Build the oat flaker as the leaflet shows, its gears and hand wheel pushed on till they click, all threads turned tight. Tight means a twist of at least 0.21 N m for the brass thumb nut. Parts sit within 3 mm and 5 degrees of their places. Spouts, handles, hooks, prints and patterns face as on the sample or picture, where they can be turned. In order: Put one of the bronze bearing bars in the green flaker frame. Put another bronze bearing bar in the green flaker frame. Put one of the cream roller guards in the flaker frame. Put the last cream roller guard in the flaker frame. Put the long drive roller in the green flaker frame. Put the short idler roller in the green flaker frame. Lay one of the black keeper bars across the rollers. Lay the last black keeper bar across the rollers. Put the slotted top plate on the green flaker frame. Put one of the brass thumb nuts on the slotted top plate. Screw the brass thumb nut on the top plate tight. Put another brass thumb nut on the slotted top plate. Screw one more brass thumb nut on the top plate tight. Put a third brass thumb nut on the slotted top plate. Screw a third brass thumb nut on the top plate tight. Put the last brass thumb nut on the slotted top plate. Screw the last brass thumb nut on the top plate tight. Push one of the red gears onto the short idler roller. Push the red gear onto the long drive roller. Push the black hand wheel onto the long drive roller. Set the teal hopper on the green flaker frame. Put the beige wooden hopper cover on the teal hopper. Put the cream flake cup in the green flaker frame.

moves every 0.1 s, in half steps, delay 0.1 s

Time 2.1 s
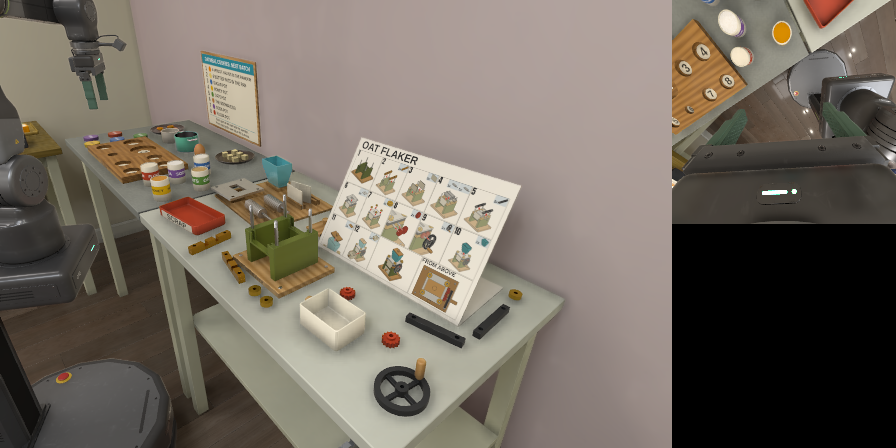C528 R337565553500600500523500403110e317482466

hold
R500500498 B501496504
B505487515
B511474529
B516462541
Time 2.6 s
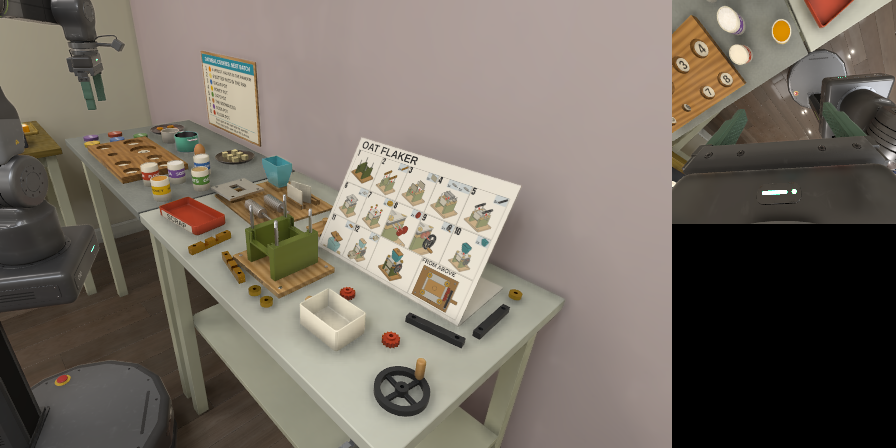C528 R336565550500600500527500404110e321482461

B520453550
B523448557
B525446561
B524447560
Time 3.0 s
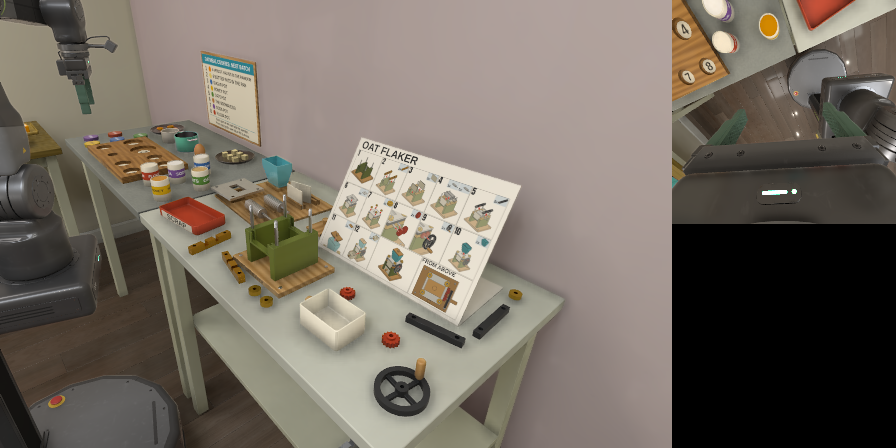C528 R337565535500600500543500410110e338482446

R502500502 B522451555
B518458547
B514468536
B508480523
